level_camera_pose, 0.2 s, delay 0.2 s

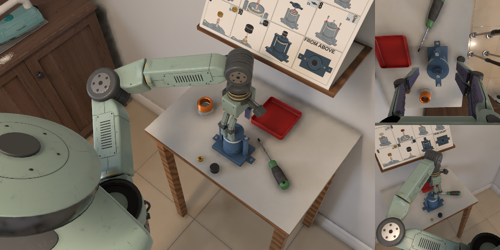R 65 907 643, 0 100 1, -70 1 -72, 81. Base. Camera 1064, -8 81 58, 100 10 0
R516727411500600501430501428081 B500500500

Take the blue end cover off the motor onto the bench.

R513736413499600501433500426081
